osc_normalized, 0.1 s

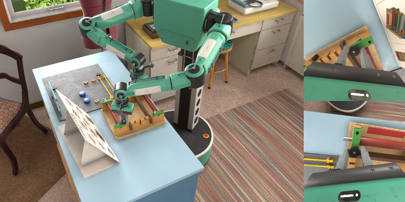R 410 -97 111, 0 0 -100, 24 97 0, 33. L 686 -9 111, 0 0 -100, 35 -94 0, 33. Base. Camera 1602 760 1267, -64 -41 -65, -54 84 0

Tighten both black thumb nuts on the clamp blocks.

[0.000, 0.001, -0.003, 0.002, -0.006, 0.325, 0.40, 0.003, 0.001, 0.002, 0.000, 0.000, 0.323, 0.40, 0.000, 0.000, 0.000]
